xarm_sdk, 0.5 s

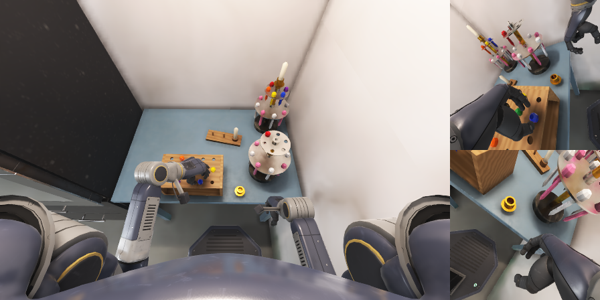R 212 -190 63, -42 1 -91, 91 0 -42, 41, tips 15 19 124, 24 75 126, 7 74 125, -10 40 66, -22 39 60. L 342 102 161, 1 -1 -100, -65 76 -1, 29, tips 15 -24 125, 24 -69 125, 6 -69 125, -10 -40 66, -22 -39 60. Base. Head 0 59. Camera 99 0 786, 52 0 -86, 0 -100 0
right.set_servo_cartesian([212.3, -190.3, 63.4, -155.1, -0.3, 89.7])
right.set_gripper_position(359)
right.move_thumb(15.1, 18.9, 124.4)
right.move_index(24.3, 74.6, 125.7)
right.move_middle(6.6, 74.2, 125.4)
right.move_ring(-9.9, 40.1, 65.9)
right.move_little(-21.5, 38.8, 59.7)
left.set_servo_cartesian([341.6, 102.3, 160.9, -179.4, 0.2, -139.3])
left.set_gripper_position(259)
left.move_thumb(14.7, -24.5, 124.5)
left.move_index(24.0, -68.5, 125.5)
left.move_middle(6.4, -69.0, 125.4)
left.move_ring(-10.1, -40.4, 65.9)
left.move_little(-21.6, -38.6, 59.9)
base.move(0.0, 0.0, 0.0)
head.move(0.0, 58.9)

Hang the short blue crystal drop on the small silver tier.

right.set_servo_cartesian([212.4, -190.3, 63.4, -155.1, -0.3, 89.7])
right.set_gripper_position(360)
right.move_thumb(15.2, 18.4, 124.4)
right.move_middle(6.6, 74.0, 125.3)
right.move_ring(-9.9, 40.1, 65.4)
right.move_little(-20.9, 38.9, 59.1)
left.set_servo_cartesian([341.7, 102.2, 145.2, -179.4, 0.2, -136.8])
left.move_thumb(14.9, -24.7, 124.5)
left.move_index(24.0, -68.6, 125.5)
left.move_middle(6.3, -69.1, 125.4)
left.move_ring(-10.2, -40.4, 65.2)
left.move_little(-21.3, -38.6, 60.0)
